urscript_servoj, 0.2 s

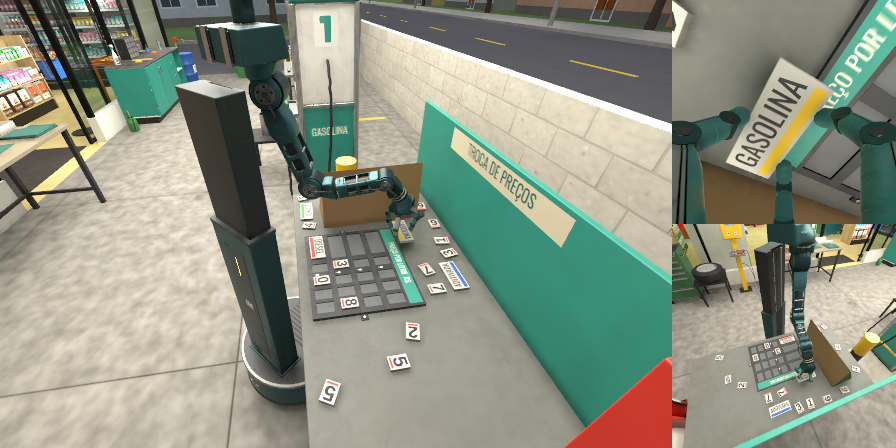R joints 55 12 91 10 -64 165, 347 -351 51, 1 -1 -100, -75 66 -1, 71, tips 0 -47 152, 37 21 152, -37 21 152. Torso joints 812. Base. Camera -539 -822 819, 59 54 -60, 66 -75 -2
servoj([0.9604, 0.2158, 1.5964, 0.1729, -1.1242, 2.8822])
rq_move(132)
set_thumb([0.000, -0.047, 0.152])
set_index([0.037, 0.021, 0.152])
set_middle([-0.037, 0.021, 0.152])
set_torso([0.812])
set_base([0.000, 0.000, 0.0000])

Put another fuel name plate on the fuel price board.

servoj([1.0131, 0.0722, 1.7815, 0.2119, -1.1841, 2.8311])
rq_move(157)
set_thumb([0.000, -0.037, 0.151])
set_index([0.032, 0.014, 0.151])
set_middle([-0.031, 0.014, 0.151])
set_base([0.000, 0.000, 0.0003])
